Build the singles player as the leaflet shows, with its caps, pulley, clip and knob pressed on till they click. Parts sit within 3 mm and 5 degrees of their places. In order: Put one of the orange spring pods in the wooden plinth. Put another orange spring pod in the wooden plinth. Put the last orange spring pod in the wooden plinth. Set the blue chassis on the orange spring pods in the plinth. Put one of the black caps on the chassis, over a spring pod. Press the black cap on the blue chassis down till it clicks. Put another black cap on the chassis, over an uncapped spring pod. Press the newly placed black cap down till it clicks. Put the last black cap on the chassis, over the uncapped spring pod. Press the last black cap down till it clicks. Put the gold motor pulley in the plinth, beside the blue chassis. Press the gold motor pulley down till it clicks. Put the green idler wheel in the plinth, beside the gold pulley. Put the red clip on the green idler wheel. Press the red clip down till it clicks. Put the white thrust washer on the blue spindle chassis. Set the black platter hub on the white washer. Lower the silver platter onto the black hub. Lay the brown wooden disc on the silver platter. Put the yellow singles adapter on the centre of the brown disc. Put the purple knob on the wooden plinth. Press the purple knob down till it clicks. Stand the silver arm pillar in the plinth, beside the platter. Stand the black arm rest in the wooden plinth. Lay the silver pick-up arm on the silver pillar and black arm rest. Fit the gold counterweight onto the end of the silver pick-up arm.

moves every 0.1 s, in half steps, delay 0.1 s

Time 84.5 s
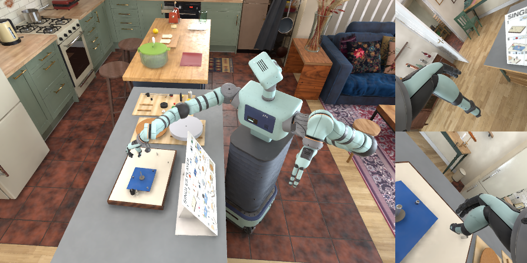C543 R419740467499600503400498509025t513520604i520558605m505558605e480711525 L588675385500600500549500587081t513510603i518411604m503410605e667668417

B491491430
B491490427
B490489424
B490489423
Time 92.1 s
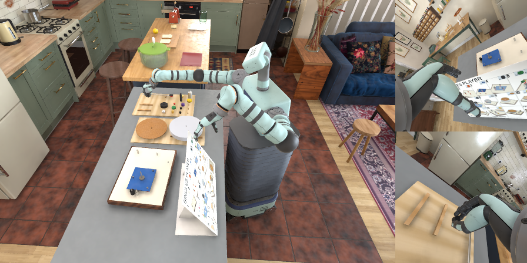C543 R410749612500600500405500531010t513527604i520549606m506550605e505714630 L514674432500600500588500548081t513510603i518411604m503410605e592668418

B510522566
B510522567
B509520562
B508517553
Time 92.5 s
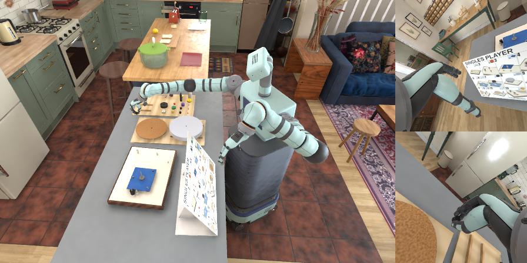C543 R401749567500600500401500514010t513527604i520549606m506550605e490714598 L535675406500600501578500562081t513510603i518411604m503410605e617668407

B506513540
B504508525
B502503512
B503503512
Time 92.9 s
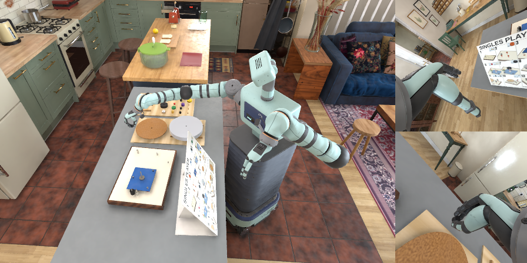C543 R399749533500600501400500501010t513527604i520549606m506550605e484714576 L553675391500600501570500572081t513510603i518411604m503410605e633668403

B507506525
B511509541
B514513553
Rt500503500 B517516561
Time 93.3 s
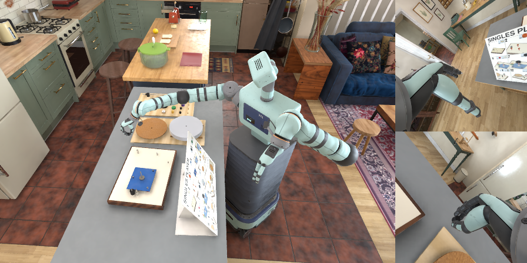C543 R398749509500600500400500491010t513527604i520549606m506550605e480714562 L565674384500600500562500578081t513510603i518411604m503410605e642668401

R505494498 B518516566
B517516565
B516515560
B513512551
